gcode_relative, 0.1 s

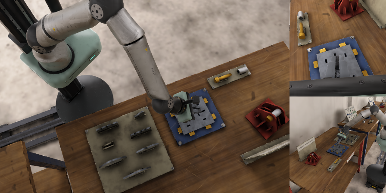R 682 199 94, 48 53 -70, 75 -67 0, 5. Camera 693 -165 1045, -21 27 -94, 77 63 0

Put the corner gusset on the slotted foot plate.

G91 G1 X3.7 Y9.2 Z-3.5 A-0.2 B0.2 C2.5 S0.0
